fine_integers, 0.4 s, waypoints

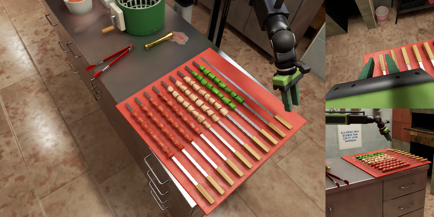R 742 -373 130, 57 4 -82, 7 -100 0, 36. Camera 889 -1061 888, -46 31 -83, 57 82 -1
74226,-37295,13030,-29794,-1090,-9257,3610

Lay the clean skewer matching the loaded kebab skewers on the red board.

done
